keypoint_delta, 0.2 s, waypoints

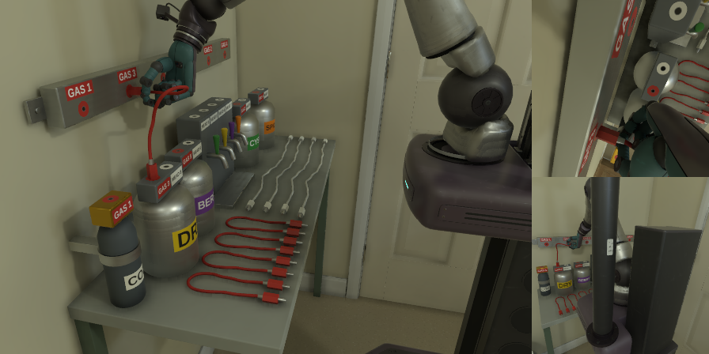R -238 174 749, -59 32 -75, 8 94 33, 0, tips 15 43 105, 20 50 107, 7 45 64, -10 42 57, -22 42 52. Base. Camera 508, 0 41 91, 100 0 0

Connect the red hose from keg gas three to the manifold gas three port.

R501500502499494497500505501t503486503i498515500m499499509r500499505l500498504 B500500500
